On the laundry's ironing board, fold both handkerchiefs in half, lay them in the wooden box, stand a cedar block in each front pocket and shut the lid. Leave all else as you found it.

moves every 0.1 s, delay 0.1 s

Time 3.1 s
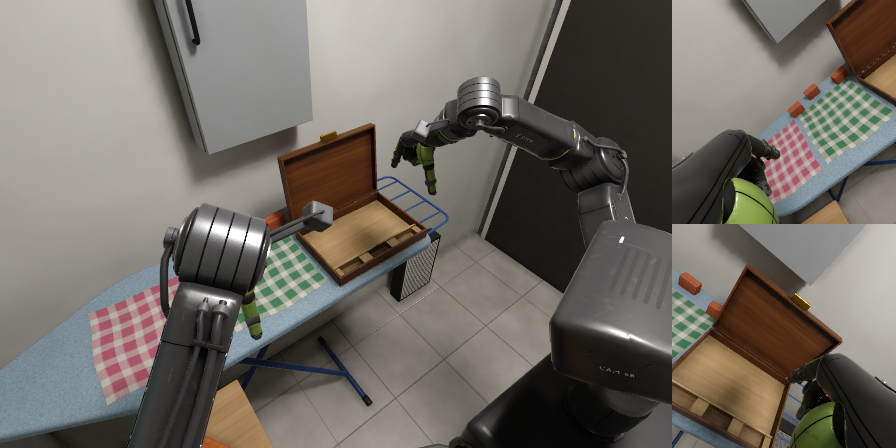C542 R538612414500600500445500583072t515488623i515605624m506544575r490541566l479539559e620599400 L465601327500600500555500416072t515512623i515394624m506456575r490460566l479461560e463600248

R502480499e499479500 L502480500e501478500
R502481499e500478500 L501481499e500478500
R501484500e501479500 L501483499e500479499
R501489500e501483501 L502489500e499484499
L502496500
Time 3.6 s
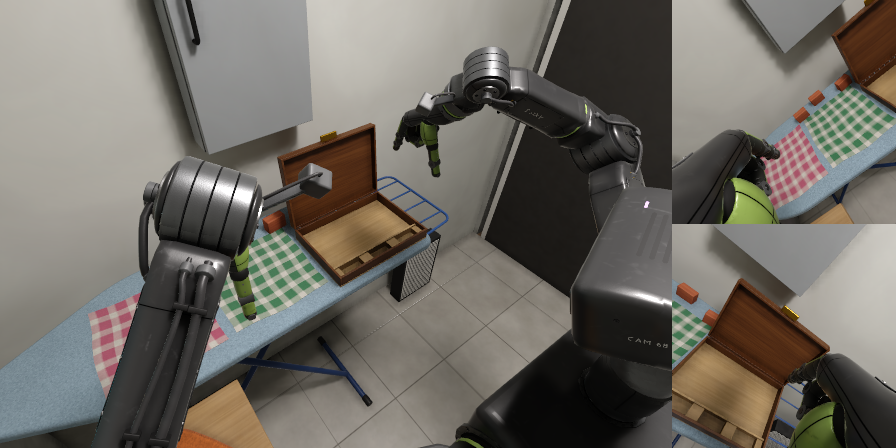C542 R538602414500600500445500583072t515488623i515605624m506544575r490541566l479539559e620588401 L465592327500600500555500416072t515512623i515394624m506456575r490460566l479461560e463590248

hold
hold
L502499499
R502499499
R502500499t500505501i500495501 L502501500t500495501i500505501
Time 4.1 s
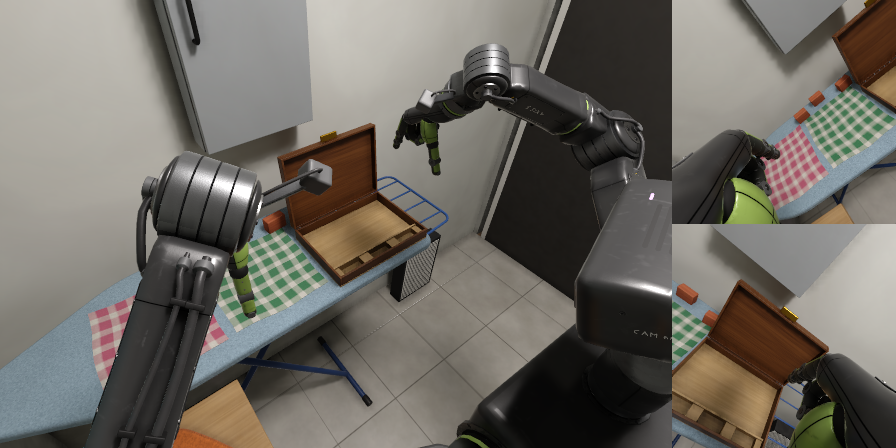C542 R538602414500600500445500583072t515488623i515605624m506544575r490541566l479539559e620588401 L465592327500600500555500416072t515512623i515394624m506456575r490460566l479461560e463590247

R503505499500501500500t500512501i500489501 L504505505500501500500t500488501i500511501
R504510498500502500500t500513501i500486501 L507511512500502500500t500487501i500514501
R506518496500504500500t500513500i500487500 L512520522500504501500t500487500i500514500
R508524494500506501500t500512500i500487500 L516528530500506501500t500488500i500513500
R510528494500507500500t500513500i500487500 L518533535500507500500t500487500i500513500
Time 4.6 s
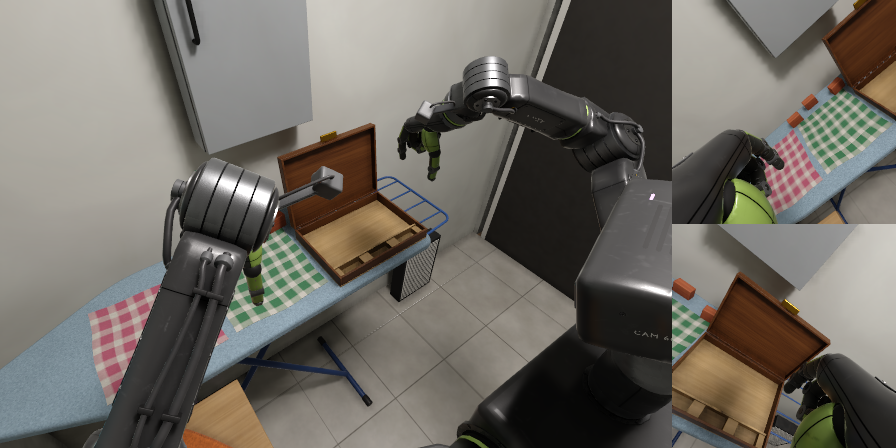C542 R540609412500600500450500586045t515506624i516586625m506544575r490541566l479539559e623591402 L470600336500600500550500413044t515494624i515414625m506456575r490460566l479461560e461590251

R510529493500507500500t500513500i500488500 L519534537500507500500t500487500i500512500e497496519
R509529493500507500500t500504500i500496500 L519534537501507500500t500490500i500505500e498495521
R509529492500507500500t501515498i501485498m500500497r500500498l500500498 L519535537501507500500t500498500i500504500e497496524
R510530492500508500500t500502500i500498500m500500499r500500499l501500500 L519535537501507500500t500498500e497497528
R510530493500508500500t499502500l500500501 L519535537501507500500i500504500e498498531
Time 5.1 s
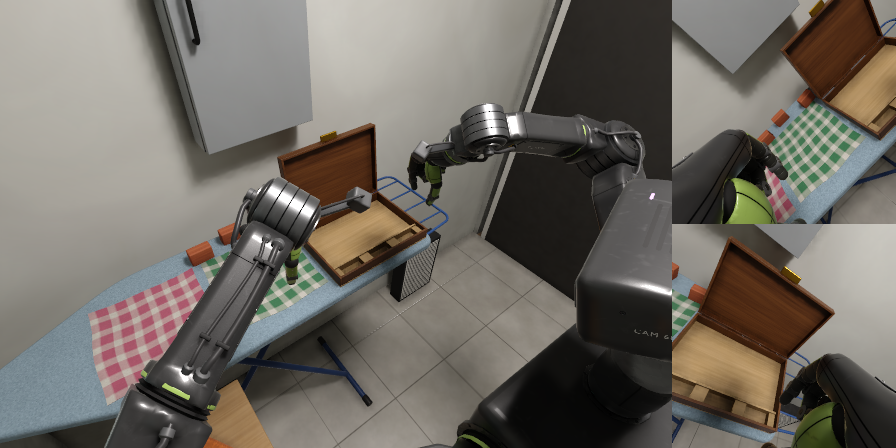C542 R544624409500600501462499592019t516523624i516569624m506544573r490541565l479539558e626596404 L480618356500600500538500408027t515483624i516425625m506456575r490460566l479461560e460588264

R509530493499507500500t499497501i499505501m500500502r500500501 L518535537501507500500t501485497i501515497m500500497r500500498l500500498e499499533
R509529493499507500500m500500501 L518535537500508501500t500494499i500505499m500500499r500500499l500500499
R509529492500507500500 L518535537500507501500t499502501i499496501m500500501
R509529492500507500500 L518534537501507500500m500500502r500500501l500500501
R509529492500507500500 L518535537501507500500
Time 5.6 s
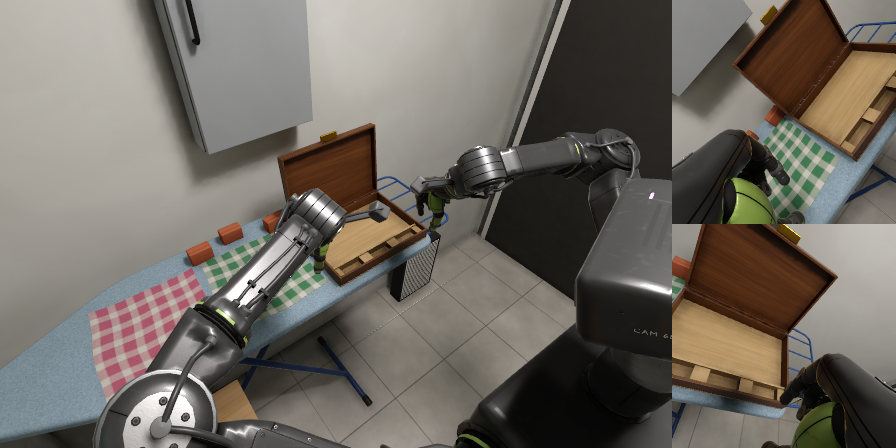C542 R549640405499600500475500597025t515519625i515574625m506544574r490540566l478539560e627601406 L491637375500600499525499403022t515479625i515428625m506456574r490460566l478461559e460590284

R509529493500507500500 L518534537501507500500e506506539
R508529493500507500500 L517533536501507500500e508507538
R508526493500507500500 L516530533501506500500
R506520494500505499500 L512524524501505500500
R504513496500503499500 L507515515
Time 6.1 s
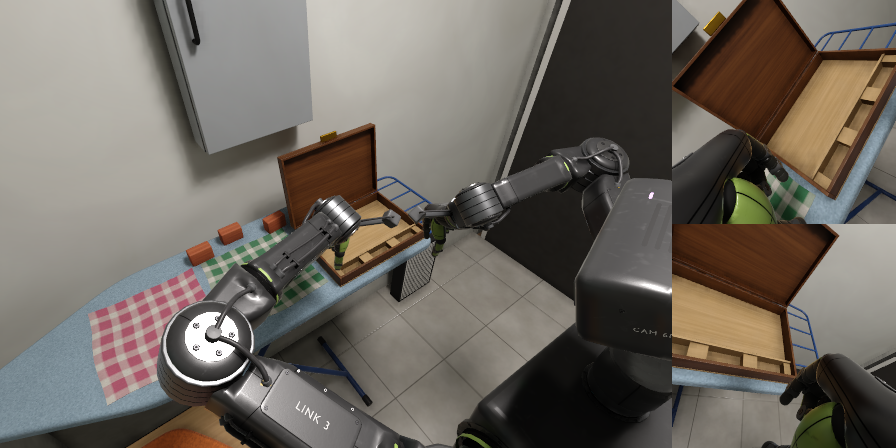C542 R553654402500600500487500599025t515519625i515574625m506544574r490540566l478539560e626606408 L500654393500600499513499401024t515480625i515426626m506456574r490460566l478461560e464595302

R502507496 L503507507501501501500
hold
hold
hold
B501500501
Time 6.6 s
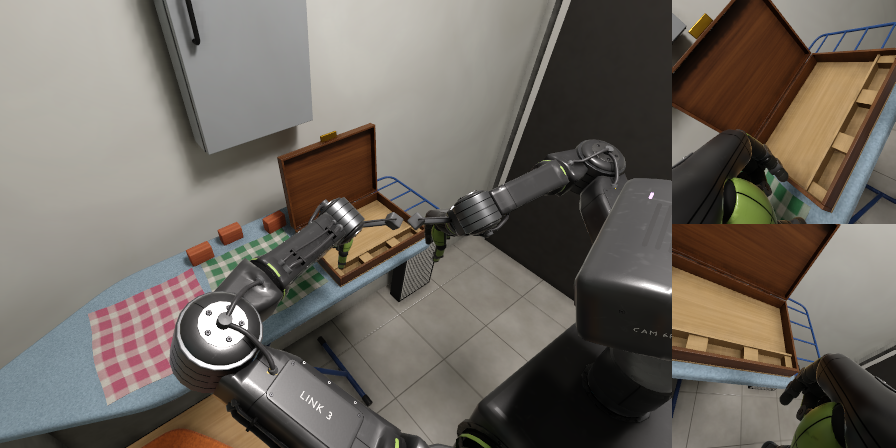C542 R553655401500600500488500599025t515519625i515574625m506544574r490540566l478539560e625607408 L501655395500600500512500401024t515480625i515426626m506456574r490460566l478461560e465596305

B505499508
B514498522
B524497537
B533496551
B540496561
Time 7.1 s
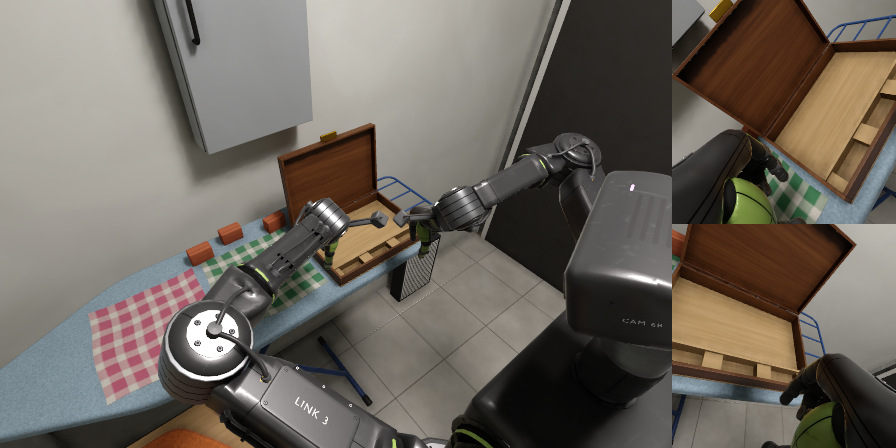C542 R538655406500600500478500598025t515519625i515574625m506544574r490540566l478539560e609607420 L487655394499600500522500402024t515480625i515426626m506456574r490460566l478461560e460596301

B545495568
B547495571
B547496572
B543496566
B538496558
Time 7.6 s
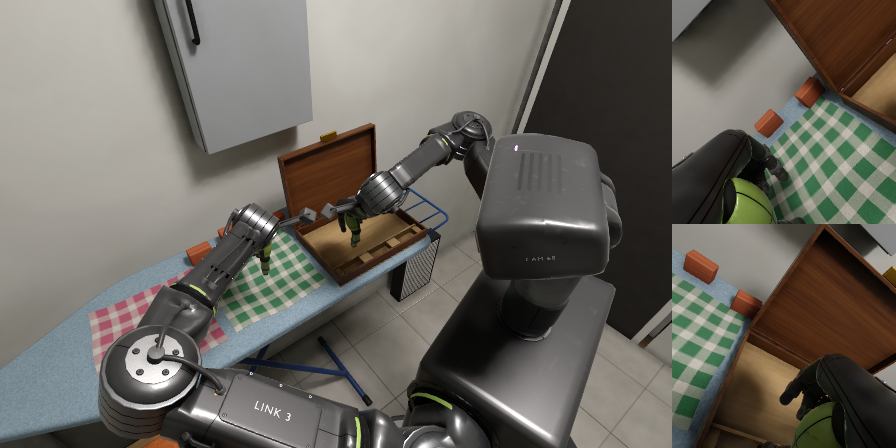C542 R497656413500600500454500589025t515519625i515574625m506544574r490540566l478539560e562607444 L450656388500600499546500411024t515480625i515426626m506456574r490460566l478461560e449596291

B531497548
B522498534
B512498518
R502499498500500501500
R503500499 L503500499
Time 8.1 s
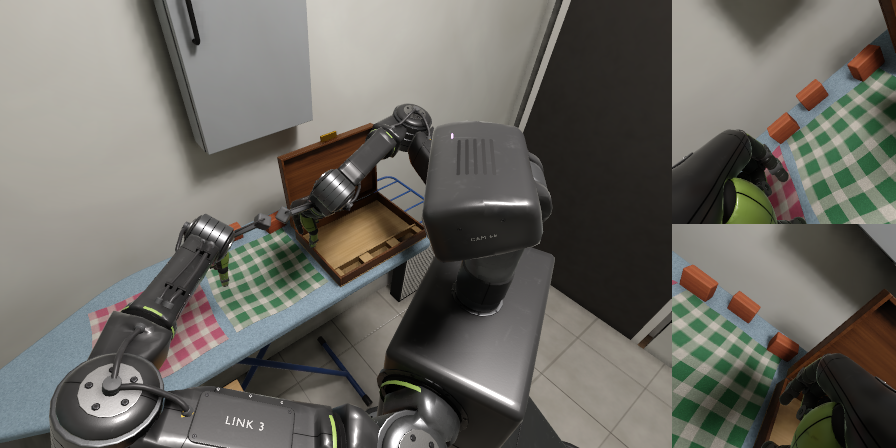C542 R479655411500600500444500583025t515519625i515574625m506544574r490540566l478539560e541607450 L435655382500600500556500417024t515480625i515426626m506456574r490460566l478461560e445595285

hold
hold
hold
hold
hold
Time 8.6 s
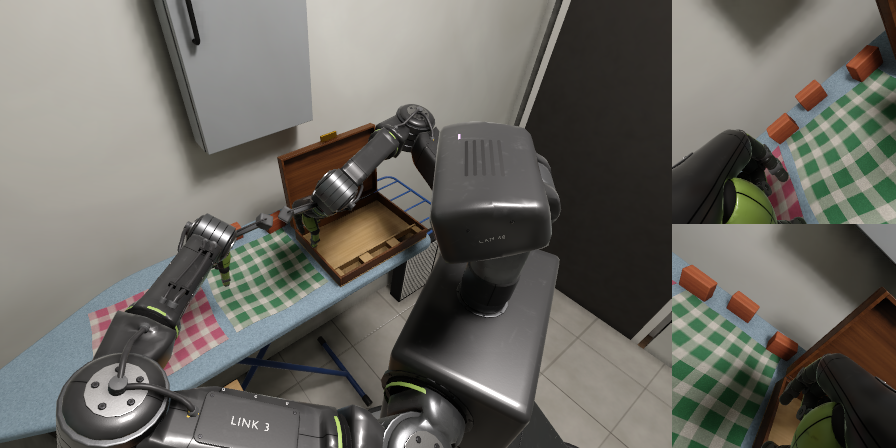C542 R480656411500600500444500583025t515519625i515574625m506544574r490540566l478539560e541607450 L436656382500600500556500417024t515480625i515426626m506456574r490460566l478461560e445596286

hold
hold
hold
R496507504 L498506503
R492514509 L494512508
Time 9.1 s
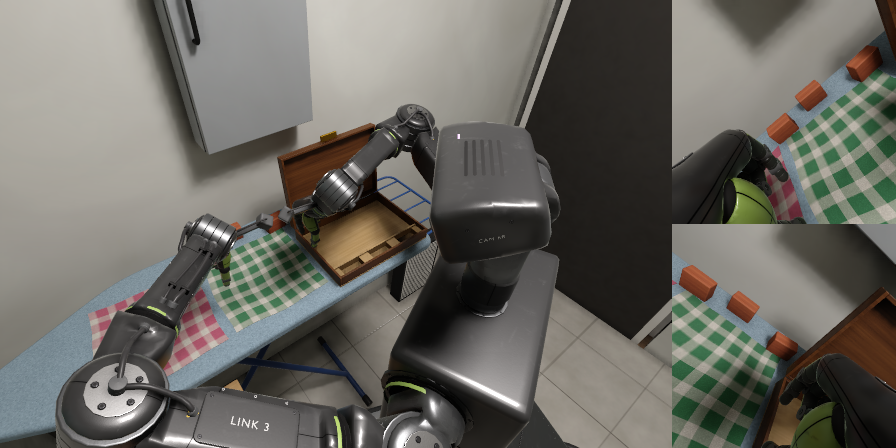C542 R479656412500600500444500583025t515519625i515574625m506544574r490540566l478539560e541607450 L436656383500600500556500417024t515480625i515426626m506456574r490460566l478461560e445596286

R486524517 L489521514
R481532523 L486527518
R480537524500499500500 L486533519500499500500
R484538519 L488534515e497517520
R490535511 L493532509e498514513
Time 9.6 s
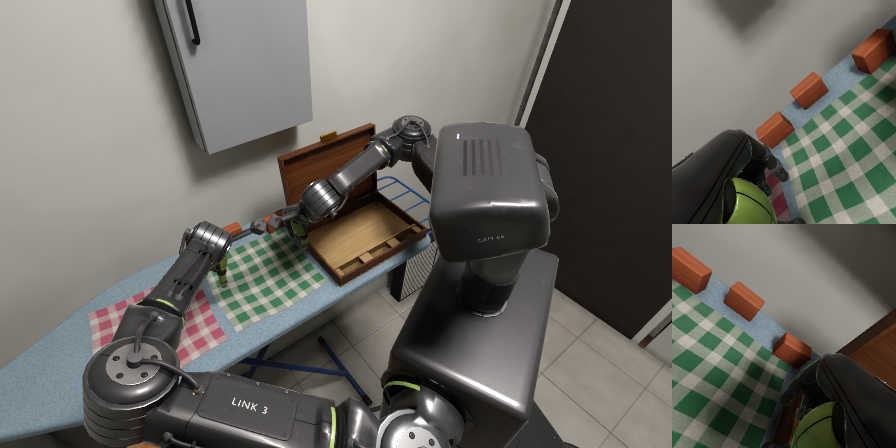C542 R470673423501600500444501583025t515519625i515574625m506544574r490541566l478539560e542617452 L429671392500600499556499417024t515480625i515426626m506456574r490460566l478461560e443605296

R496528504 L497527503e498512508
R499518500 L500518500
R501510499 L501510499
R501505499
L500502499
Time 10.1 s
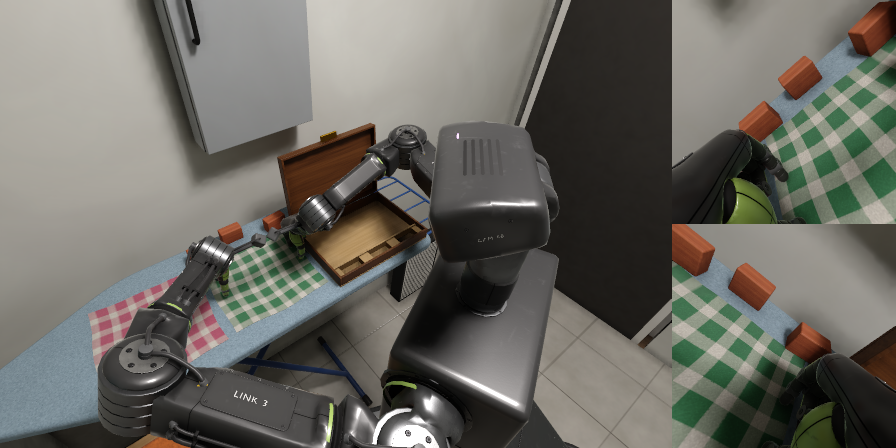C542 R469681425500600500444500583025t515520625i515574625m506544574r490541566l478539560e541621453 L428679393500600500556500417024t515480625i515426626m506456574r490460566l478461560e442609299

Rt501500500i500499500
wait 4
L501501499
Rt501501500
Ri499499500
hold
L501500499
hold
Rt502501500 L501502499
R501504499 L501504499
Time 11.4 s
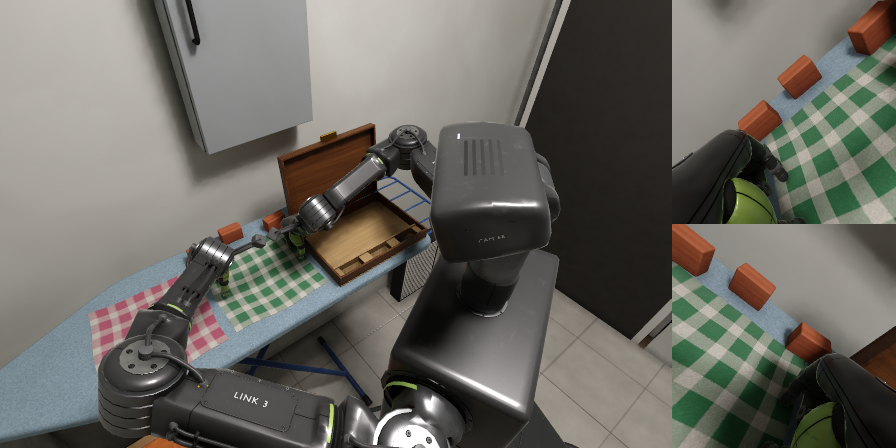C542 R469681425500600500444500583025t514519624i515574625m506544574r490541566l478539560e541621453 L428679393500600500556500417024t515480625i515426626m506456574r490460566l478461560e442609299

L500504499
Ri500499500 L500504499
L500504499
Rt502502500 L501504500
hold
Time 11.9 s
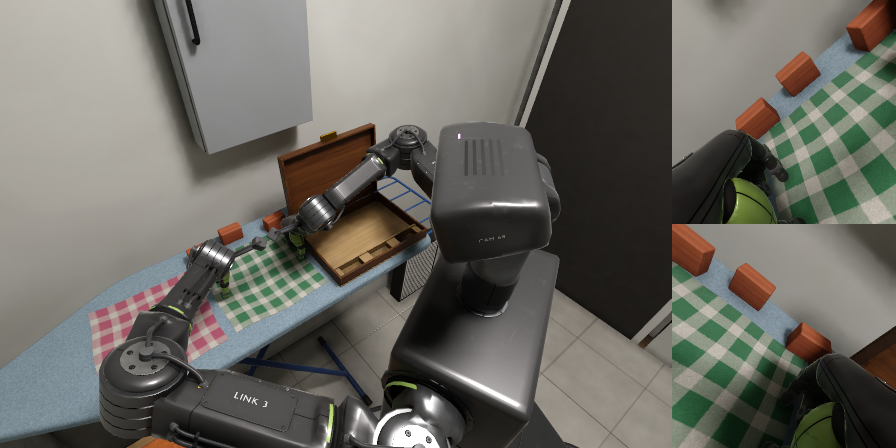C542 R469681425500600500444500583025t514519624i515574625m506544574r490541566l478539560e541621453 L428681393500600500556500417024t515480625i515426626m506456574r490460566l478461560e442610299

hold
Rt503502500i501498500
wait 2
L500502499
Ri500498499 L500504499
L500504499
L501505499t501500499
R500503499t502502500i499501500
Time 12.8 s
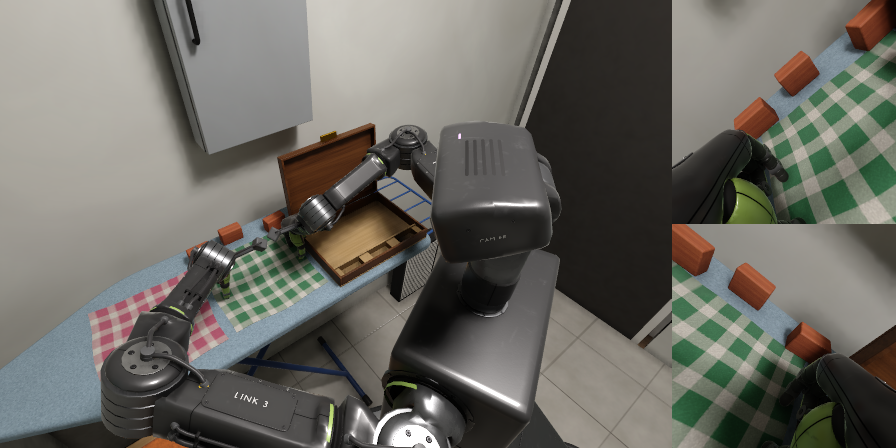C542 R469681425500600500444500583024t515520624i516572625m506544574r490541566l478539560e541621453 L428682393500600500557500418024t514481625i515427626m506456574r490460566l478461560e442611299

L500505498500500500500t501499499
hold
L501505498i500499500
Rt501506500i500497501 Lt500496501i500505500
Rt500505500
Ri500496500 Lt500495500
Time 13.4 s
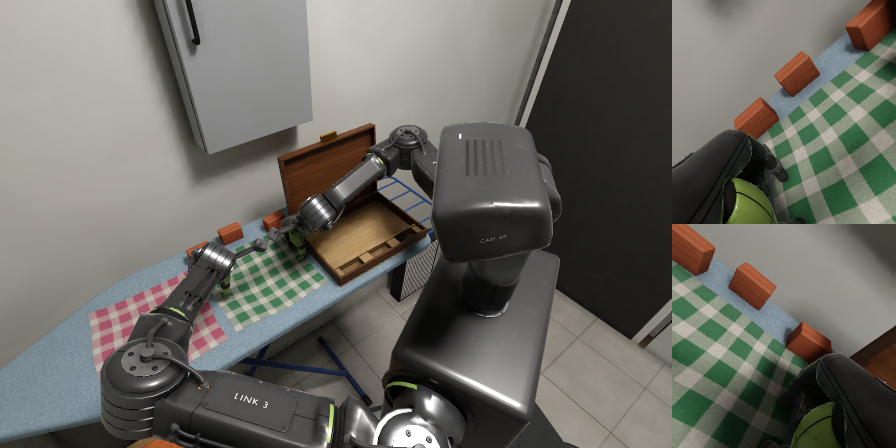C542 R469681425500600500443500582023t515520624i515572625m506544574r490541566l478539560e541621453 L428682393500600501556501417023t515480624i515427626m506456574r490460566l478461560e442611299

R501504499t500505500i500493500 Lt500494500i500507500
R501504499t500505500 Lt500493500i500507500
Ri500494500 Li500508500
Rt501506499i501491499 Lt500494499i501509499
Rt500507499i501491499 Lt500493500i500505499
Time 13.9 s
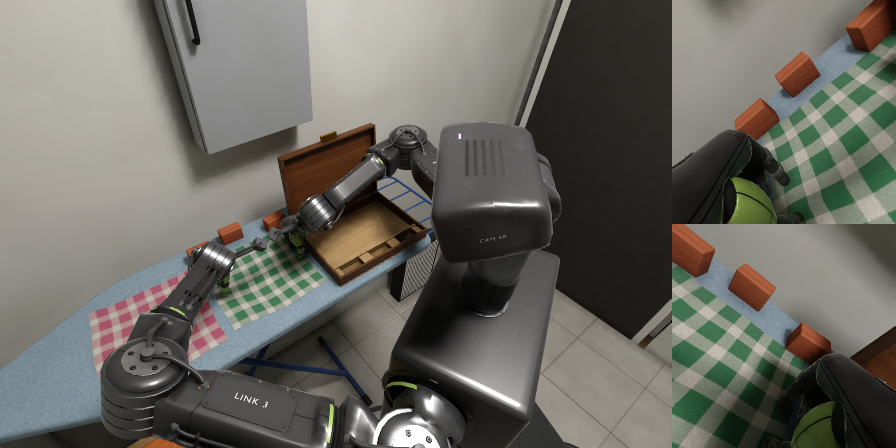C542 R469681425500600500444500583018t515524625i515568626m506544574r490541566l478539560e541621452 L428681393500600501556501417015t515474625i515432627m506456574r490460566l478461560e442611299

Ri501492499
Ri500494500 Lt500496500
Rt500501500i500494500 Lt500494499
Ri501494500 L500505499t500494499
Ri501492499
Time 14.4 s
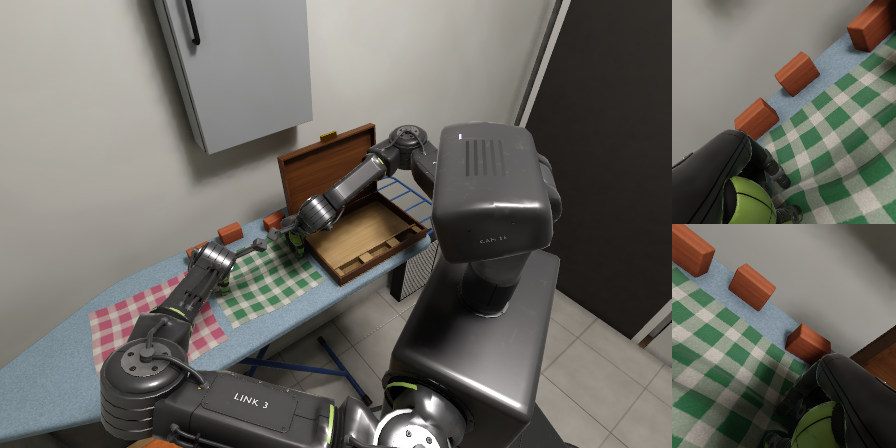C542 R469681425499600500444499583010t515527624i515560626m506544574r490541566l478539560e541621452 L428682393500600501557501417007t515467625i515435626m506456574r490460566l478461560e442611299

Ri501492499 Lt500495500
R502504498i501492499
Rt500501500i501492498 Lt500496500
Ri501492498 L501505498t500495500
Rt501508499i501493498m500500499r500500499l501500499 Lt500495500
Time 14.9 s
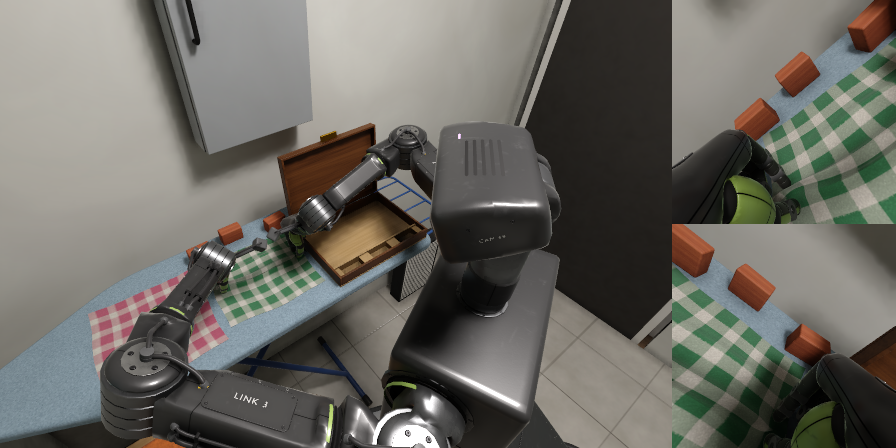C542 R469681425500600500444500583005t515527624i517549625m506544574r490541566l478539560e541621452 L428682393500600501557501418001t515462625i515435626m506456574r490460566l478461560e442611299

Rt501516496i502489495m500500497r500500497l501500497 Lt500493500
Rt502521494i503484493 Lt500493499
R500504500t502520494m500500497r500500497l501500497 Lt500495499i500503500
Rm500500497r500500497l501500497 Lt501489497i502511498m500500499r500500499l501500499
Ri503486493m500500497 Lt502483494i503517495m500500497r500500497l501500497
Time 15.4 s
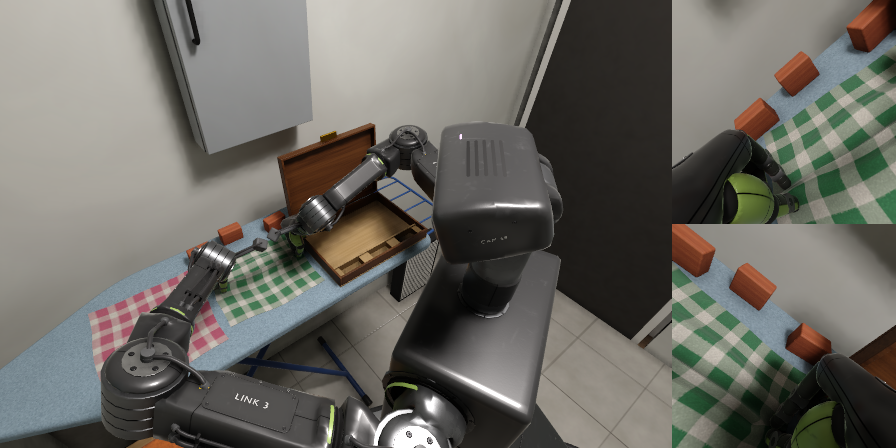C542 R469681424500600500444500583000t515531624i518544623m506544571r490540563l479539556e541621452 L429681393500600500557500418000t515458626i515437626m506456574r490460566l478461560e442611299

Rt502520494i503486493m500500497r500500497l500500498 L500505499t502479492i503520493
Rm500500497r500500497l500500498 Lm500500497r500500497l501500497
R502504501m500500497l500500498 Lm500500497r500500497l501500498
Rm500500497r499501497l500501498 Lm500500497l501500498
Rm500500497 Lm500500497r500500497l500500498
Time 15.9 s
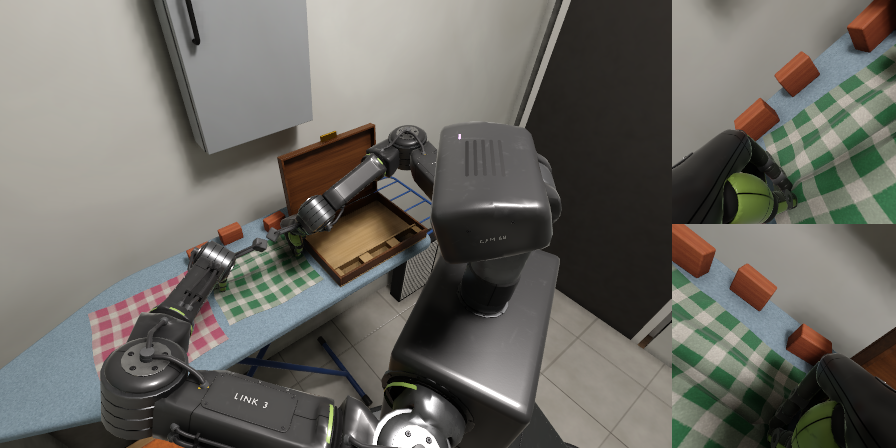C542 R469681424500600500444500583000t514534624i518542622m506544566r491540558l479539553e541621452 L428682393500600501557500417000t514455625i516441625m506456570r490460562l479461556e442611299

Rm500501498 Lm500500497l500500498
Rr500501499l500501499 Lm500500497r500499497l500500498
Rm500501499 Lm500500497l500499498
Ri502489494 Lm500500497r500499498
R502502500t502510497i500498499m500500502r500500501l500500501 Lm500500497r500499498l500499499
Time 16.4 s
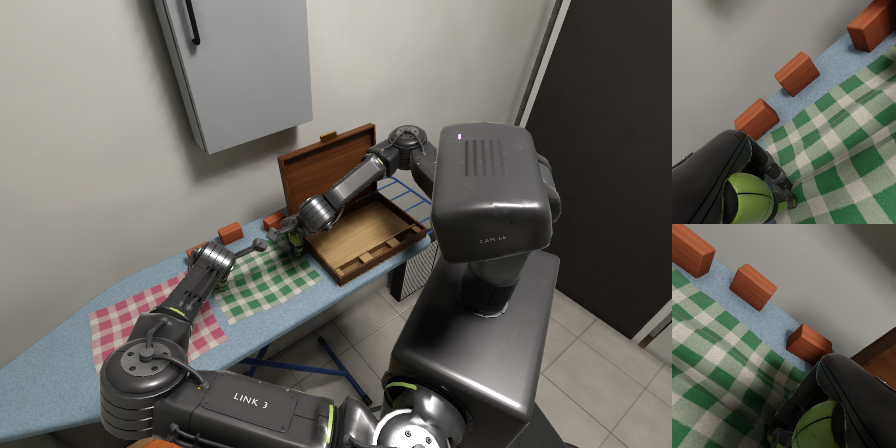C542 R469681424499600500444500583000t514534624i518542622m506545563r490542556l478541551e541621452 L428682393500600501556501417000t514455625i516441625m506456565r490459558l479460552e442611299

R502499500t501496500i498518504m500499506r500499506l501499505 Lm500499498l500499499
R501496500t501487500i497526503m500498509l500499505 Lr499499499
R501494500t501484501i497527502m500499508l500499503 Lr499499499l500499499
R501495499t500488501i499517500m500499504r500500502l500500502 Lr500498499
R500497499t500495500m500500502r500500502
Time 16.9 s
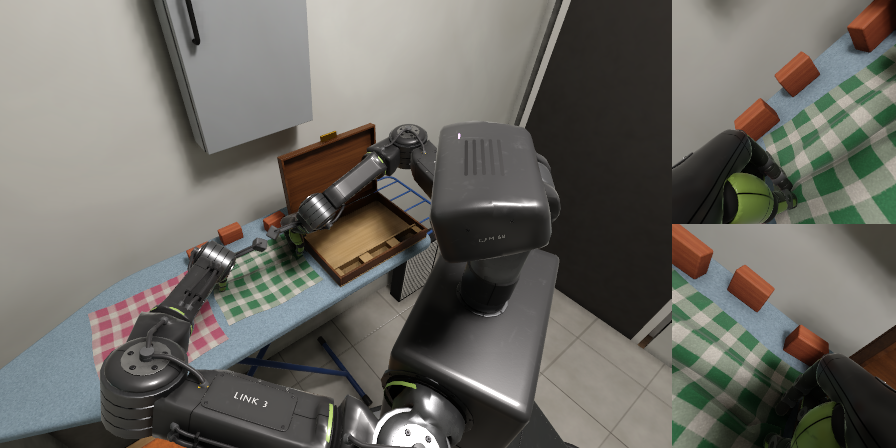C542 R469679425500600500444500583020t515522624i515569626m506543572r490541562l478540556e542620453 L428682393500600500557500418000t514455625i516441625m506455563r490458556l478458551e442611299

R500498499t500499500m500500502r500500502l500500502
Rr500500502
R501499499r500500502l500500502
hold
R500499500l501500501
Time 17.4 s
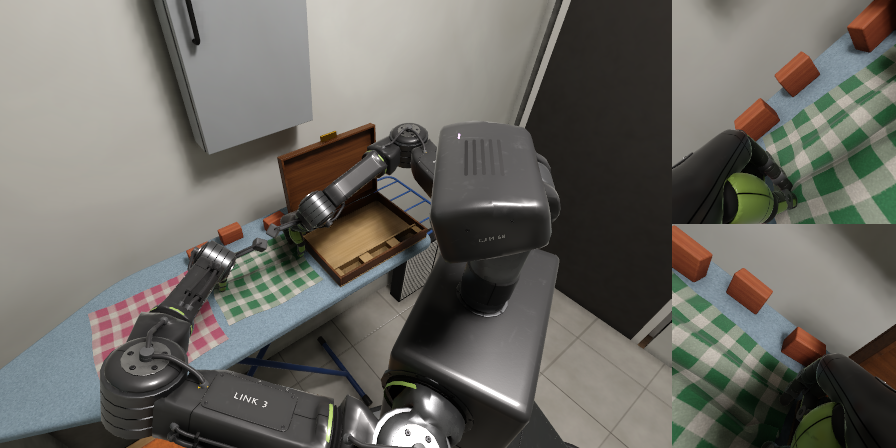C542 R469678424500600500444500583025t515519624i515574626m506543574r490541565l478540559e542620453 L428682393500600500557501417000t514455625i516441625m506455563r490457556l478458551e442611299

hold
R500499499l501499500
hold
R501499499
hold
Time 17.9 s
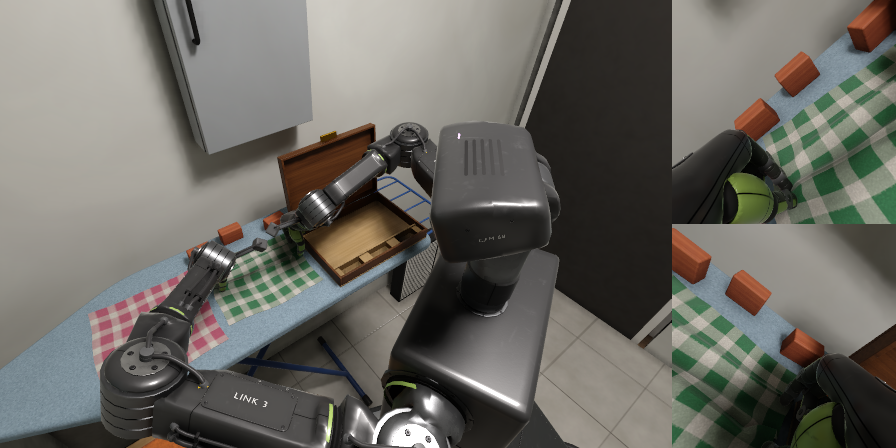C542 R469678425500600500444500583025t515519624i515574626m506543574r490541566l479539559e542619453 L428682393500600500557501417000t514455625i516441625m506455563r490457556l478458551e442611299

R500501499
R500504499
R500508499
R501510499
R501509499
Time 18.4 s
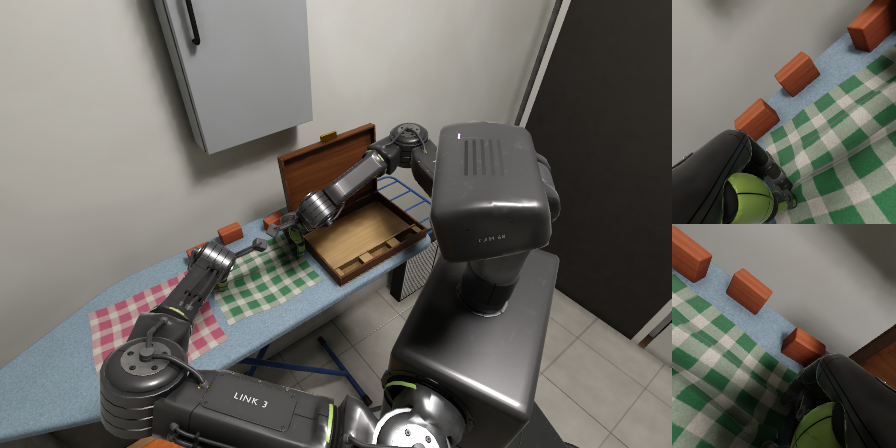C542 R469679425500600500444500583025t515519624i515574626m506543574r490541566l479539559e541621453 L428682393500600500557501417000t514455625i516441625m506455563r490457556l478458551e442611299

R500507499
R500504499
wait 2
Rt501501500
R500503499
Rt501505500i500495500
R501504499
Rt500505500i500494500
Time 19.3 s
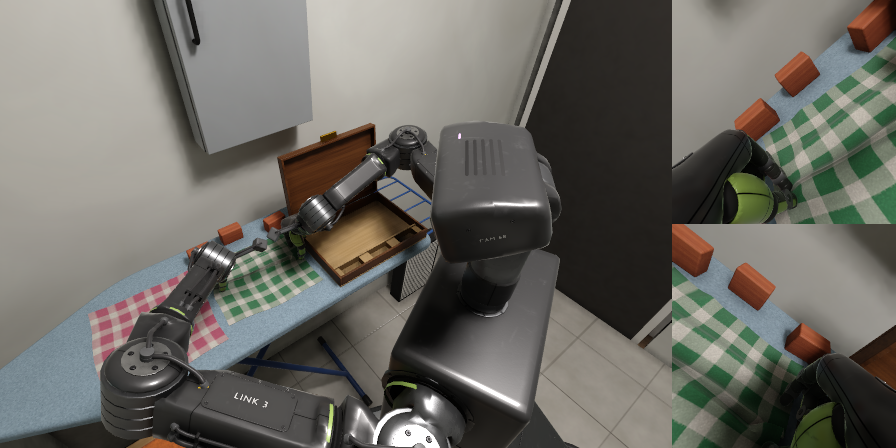C542 R469681425500600500444500583023t515520624i515573626m506543574r490541566l479539559e541621453 L428682393500600501557501418000t514455625i516441625m506455563r490457556l478458551e442611299

R501504499t500505500i500493500
Rt500505500
Rt500506500i500492500
R501504499t500506500i501491499
Rt500506500i501490499
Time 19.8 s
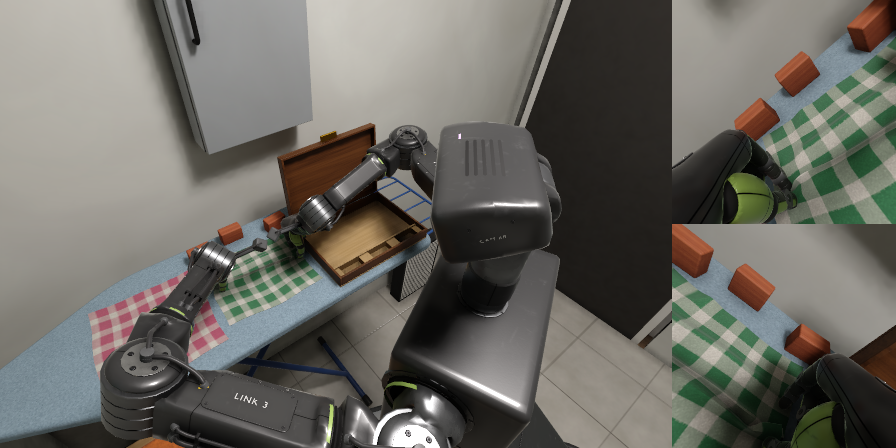C542 R469681425499600500444499583016t515525625i515568627m506543574r490541566l479539559e541621453 L428682393500600500557501418000t514455625i516441625m506455563r490457556l478458551e442611299

Rt500506500i501490499
Rt500507499i501493499
Rt501507499i501494500
Rt501503499i501495500
Ri500495500
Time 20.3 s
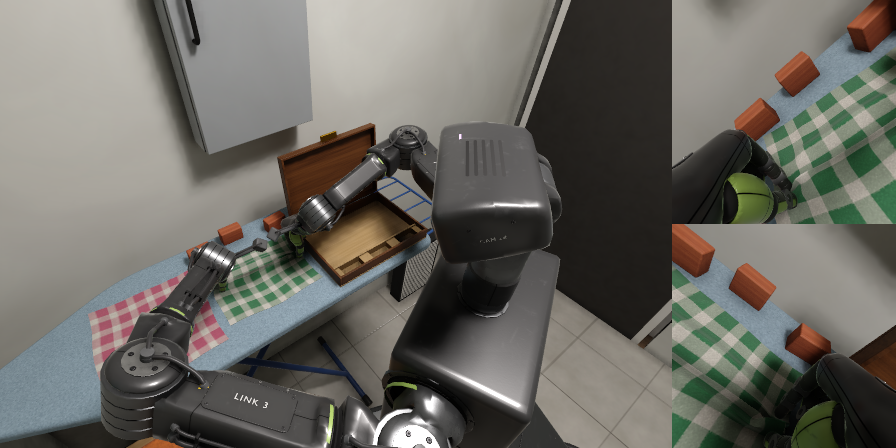C542 R469681424500600500444500583006t515529625i516556626m506543575r490541566l479539559e541621453 L428682393500600501557501418000t514455625i516441625m506455563r490457556l478458551e442611299

Ri500495499
Rt500501500i500495499
hold
Ri501496499
Rt500505499
